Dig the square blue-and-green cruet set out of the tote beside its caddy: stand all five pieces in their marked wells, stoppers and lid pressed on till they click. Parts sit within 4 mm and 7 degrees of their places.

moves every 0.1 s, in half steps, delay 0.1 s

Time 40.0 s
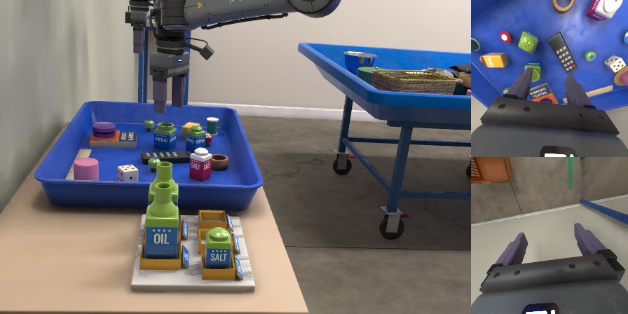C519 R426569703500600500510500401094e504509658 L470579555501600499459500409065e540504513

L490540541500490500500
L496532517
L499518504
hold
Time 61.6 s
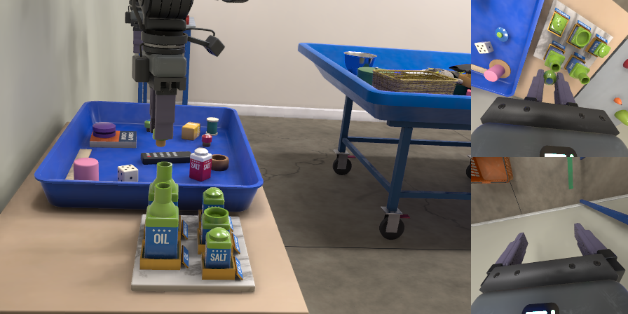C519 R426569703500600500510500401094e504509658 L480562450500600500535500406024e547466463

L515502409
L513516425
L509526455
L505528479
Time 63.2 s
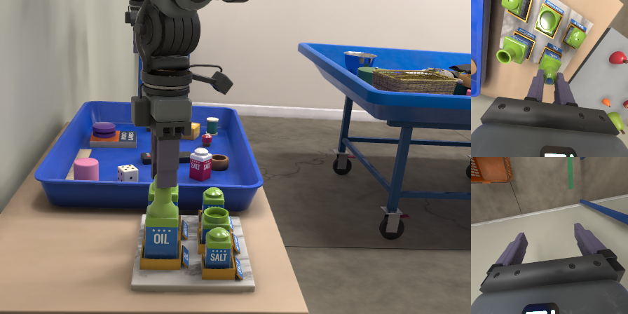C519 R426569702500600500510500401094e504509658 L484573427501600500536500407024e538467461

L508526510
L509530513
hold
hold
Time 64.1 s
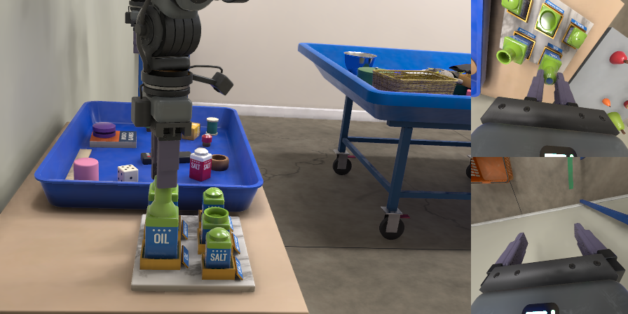C519 R426569703500600500510500401094e504509658 L484573428500600500536500407024e538467461

hold
hold
hold
hold
L500482500
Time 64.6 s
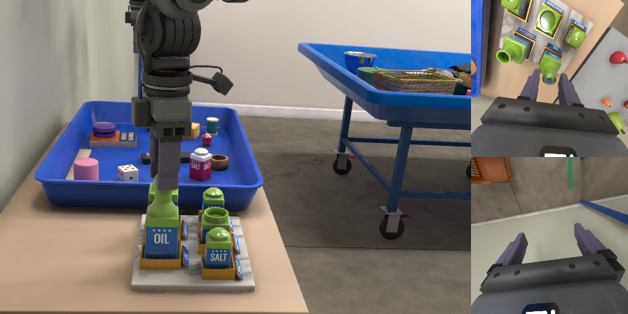C519 R426569703500600500510500401094e504509658 L484573427500600500536500407038e538467461

L499464504
L496456524500502500500
L491460551500502500510
L486480581500504500500
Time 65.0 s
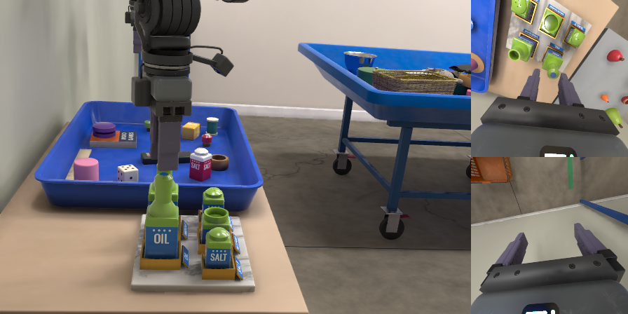C519 R426569703500600500510500401094e504509658 L483565431500600500535500406038e541464460

L483504601
L482516607500504500500
L482518607500506500500
L480516606502506500500
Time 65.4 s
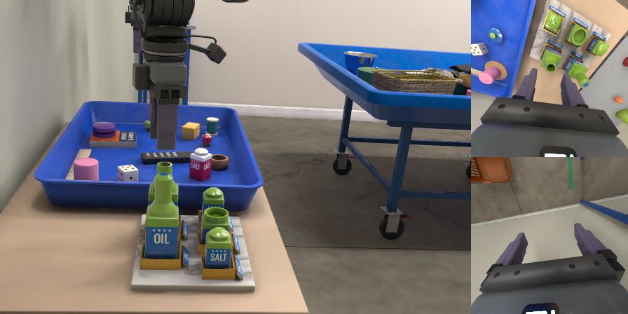C519 R426569703500600500510500401094e504509658 L479566453500600499532499405048e546467463

L480518606502504500500
L480518606500504500500
L482518607500506500500
L482518607
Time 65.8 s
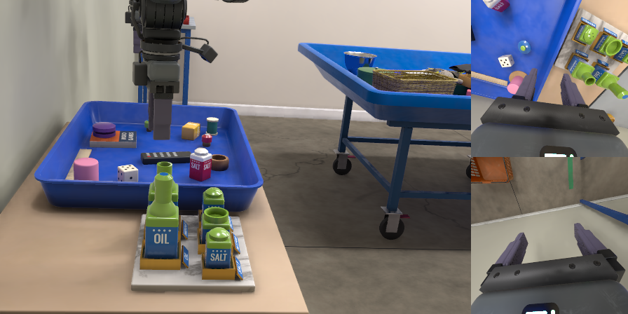C519 R426569703500600500510500401094e504509658 L475570476500600499529499404048e545475468

L480518606502504499500
L480516606502506500500
L480516606500506500500
L484518605500504500500
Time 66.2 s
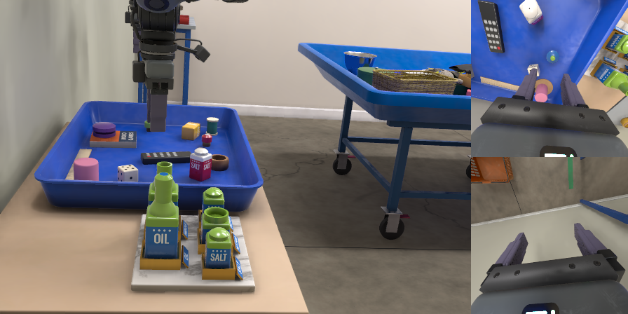C519 R426569703500600500510500401094e504509658 L471573497500600500526500403048e540485476

L480518606500504500500
L482518607500504500500
L480516606500506500500
L482516605500506500500
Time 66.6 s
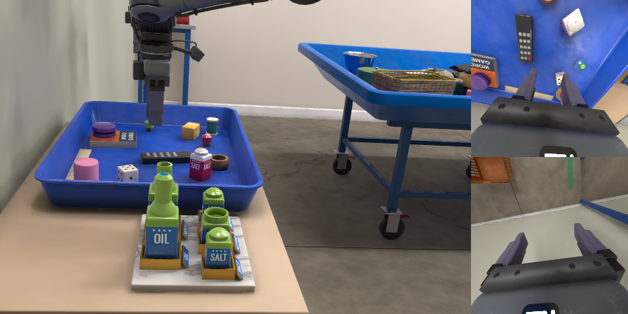C519 R426569703500600500510500401094e504509658 L466577523500600499522499402048e533495488

L482518607
L482518607500504500500
L482516607502506500500
L480516604502506500500
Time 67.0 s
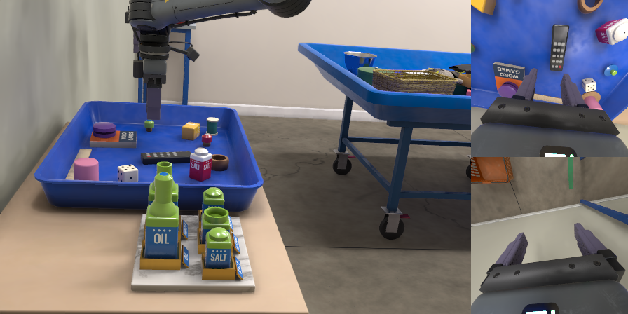C519 R426569703500600500510500401094e504509658 L462581547500600499518499402048e526503502

L482516605500504500500
L482516607500504500500
L482516607500504500500
L480518604500506500500e438504550
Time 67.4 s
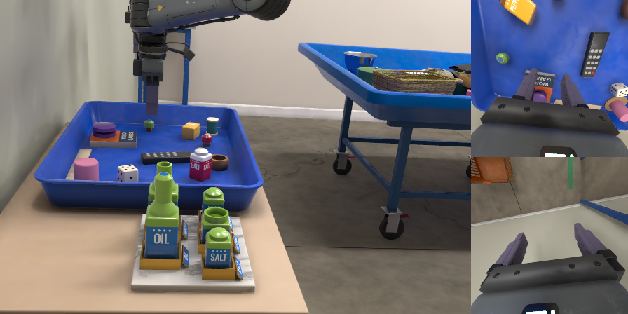C519 R426569703500600500510500401094e504509658 L458585570501600499514499401048e517507514

L480518604e435500554
L483520595502504500500
L486526579502504500500
L491530551
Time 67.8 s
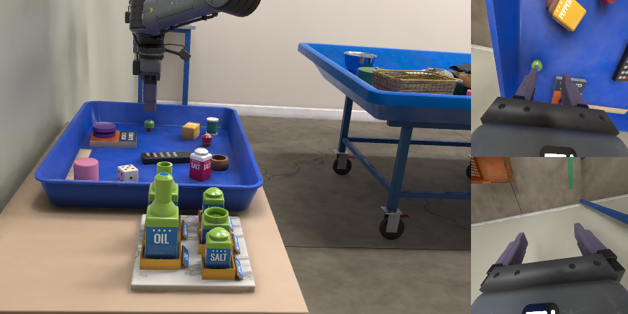C519 R426569703500600500510500401094e504509658 L454590592501600500511499401048e504507526

L494528525
L498516508
L501504502
L502500500500502500500
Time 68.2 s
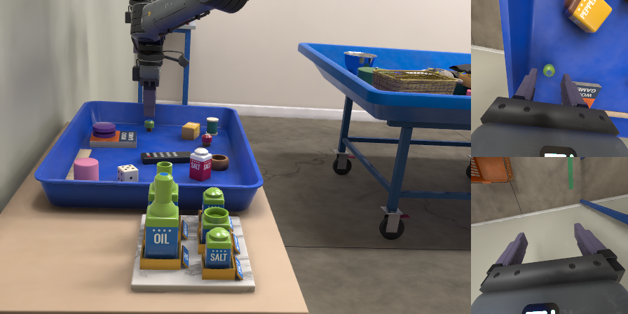C519 R426569703500600500510500401094e504509658 L452594597500600500511500401048e498506531

hold
L498502500
L500510500
L500520500
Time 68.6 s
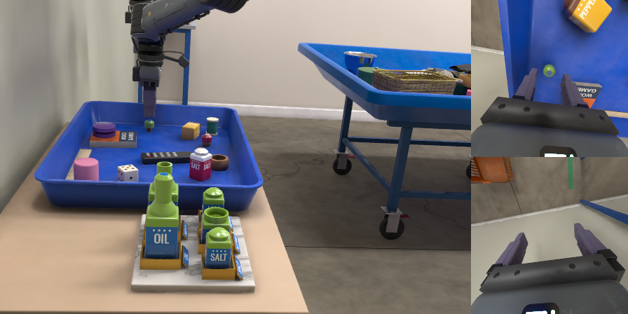C519 R426569703500600500510500401094e504509658 L452595597501600500510500400048e498506532

L498530501
L498534500500500502460
L500528500500500502460
L500522498500500500460
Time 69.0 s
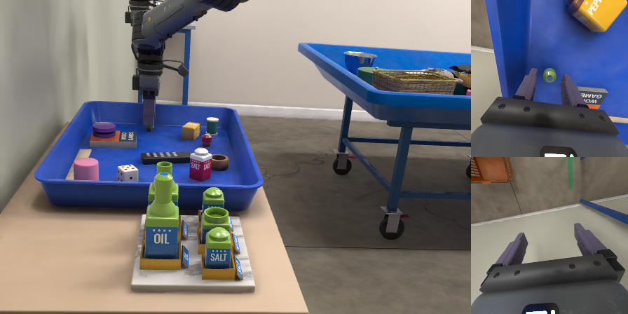C519 R426569703500600500510500401094e504509658 L452601597500600499510499400048e495505533

hold
L500502500502500500460
L500500500500500500470
hold
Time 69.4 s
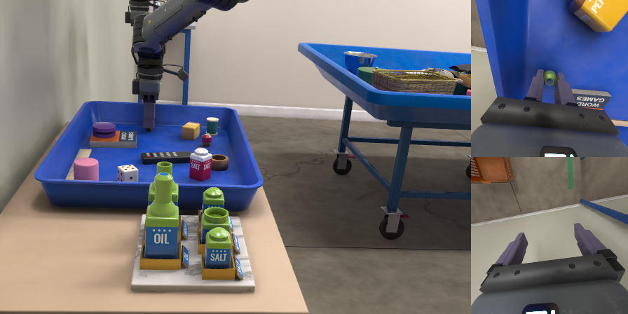C519 R426569703500600500510500401094e504509658 L452603597500600500510500400025e495505533

L500500500
hold
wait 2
L500484500
L500466498
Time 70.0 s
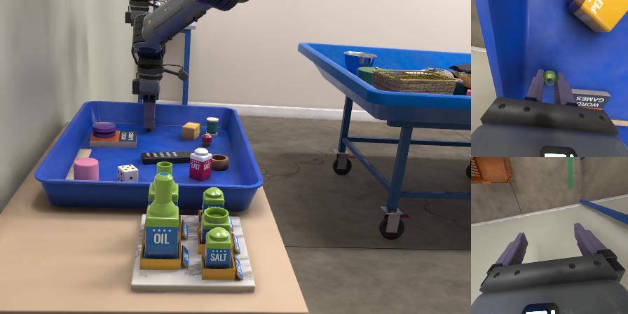C519 R426569703500600500510500401094e504509658 L452603597500600499510499400025e495505534

L504450484e519504472
L509440463e532508461
L512442437
L515452417
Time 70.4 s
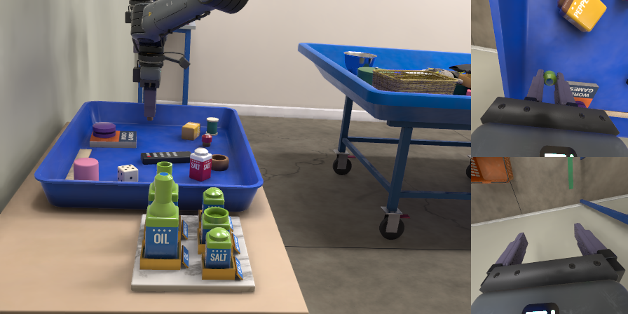C519 R426569703500600500510500401094e504509658 L453593593500600500510500400025e500506528

L517464405
L519472400
L521478398e554494448
L521482398500500500500e546490448
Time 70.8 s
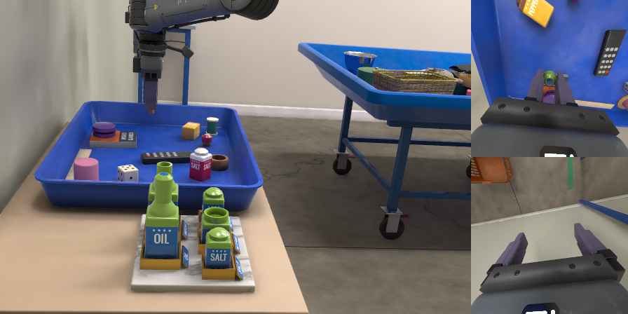C519 R426569703500600500510500401094e504509658 L456585577500600500510500400025e513507517

L519484400e546488450
L519486398e543486453
L519484400e537480450
L519484398e532476444
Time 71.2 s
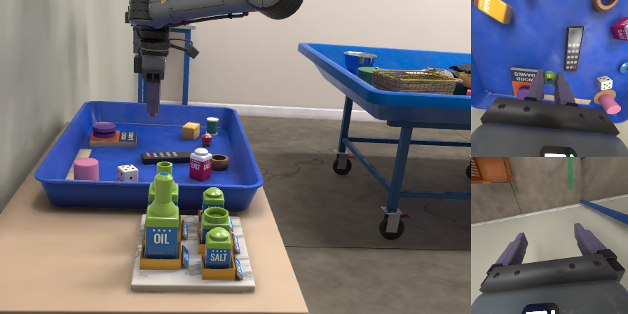C519 R426569703500600500510500401094e504509658 L461580552500600500510500400025e524504505

L521484400e531472440
L521484400
L519484400
L519484400
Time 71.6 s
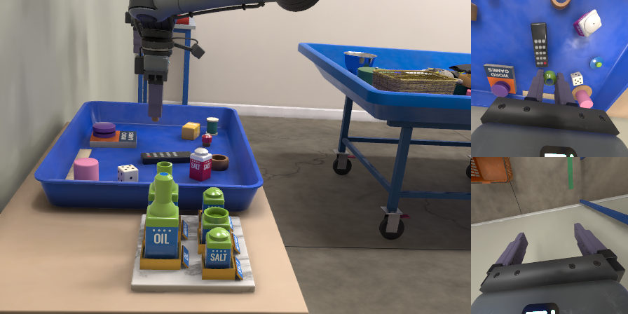C519 R426569703500600500510500401094e504509658 L466576529500600500510500400025e531498492

L519484400
L519484400
L519484400
L519482400
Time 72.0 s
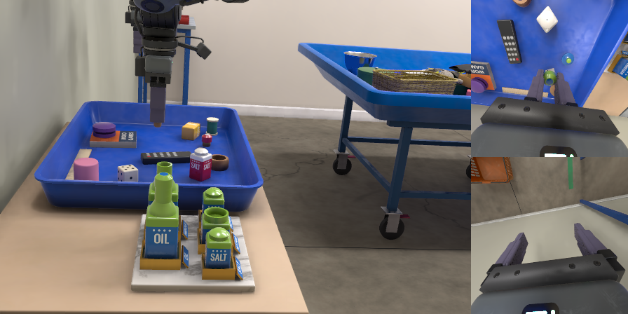C519 R426569703500600500510500401094e504509658 L470573507500600500510500400025e538488479

L519482400
L519484400
L521484400
L521484398500498500500
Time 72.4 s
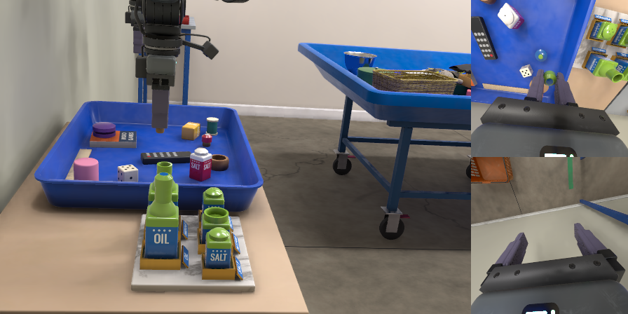C519 R426569703500600500510500401094e504509658 L475569485500600500510500400025e543475469

L519486400
L518490402e510468484
L516496409
L515502423
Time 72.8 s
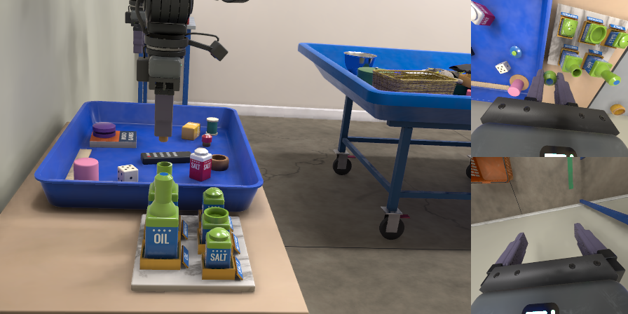C519 R426569703500600500510500401094e504509658 L479566463500600500510500401025e546466463

L511508447
L508514467
L504512484
hold
